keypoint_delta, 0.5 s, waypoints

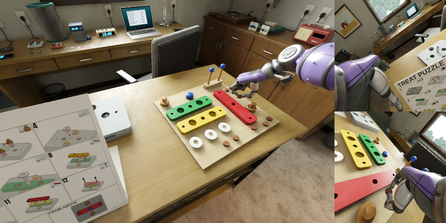R 330 404 494, 0 100 0, -86 0 51, 8, tips 18 30 107, 18 62 108, 6 44 64, -10 42 57. L -512 92 44, 0 100 0, 46 0 -89, 96, tips 15 12 123, 21 -106 124, 4 -106 125, -13 -107 122. Base. Head -27 45. Camera 440, 0 71 70, 100 0 0

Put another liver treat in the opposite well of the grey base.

R315462480493499503506499496t500503498i501495498m500500500r500499501 L500500500
